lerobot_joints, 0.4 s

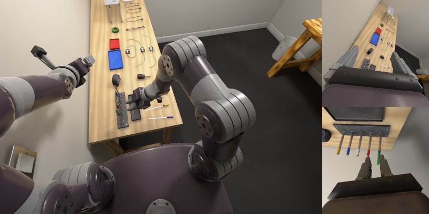R joints -16 20 48 93 -83 -41 6, 410 60 165, 13 71 -69, -97 -6 -24, 26. L joints 1 -18 25 128 -3 -14 -157, 472 195 416, 86 0 -51, 18 -94 29, 94. Torso joints 770. Camera 5 -14 828, 48 -11 -87, -22 -98 0
{"right_j1.pos": -15.8, "right_j2.pos": 20.3, "right_j3.pos": 48.4, "right_j4.pos": 93.1, "right_j5.pos": -82.5, "right_j6.pos": -40.7, "right_j7.pos": 6.0, "right_grip.pos": 28, "left_j1.pos": 1.2, "left_j2.pos": -18.1, "left_j3.pos": 24.9, "left_j4.pos": 128.1, "left_j5.pos": -3.5, "left_j6.pos": -14.2, "left_j7.pos": -157.3, "left_grip.pos": 100, "t1.pos": 769.7}

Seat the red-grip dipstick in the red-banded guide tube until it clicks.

{"right_j1.pos": -0.2, "right_j2.pos": 20.3, "right_j3.pos": 53.5, "right_j4.pos": 83.7, "right_j5.pos": -99.7, "right_j6.pos": -49.9, "right_j7.pos": -30.3, "right_grip.pos": 28, "left_j1.pos": 1.2, "left_j2.pos": -17.5, "left_j3.pos": 23.6, "left_j4.pos": 128.7, "left_j5.pos": -3.2, "left_j6.pos": -14.1, "left_j7.pos": -157.6, "left_grip.pos": 100, "t1.pos": 768.5}
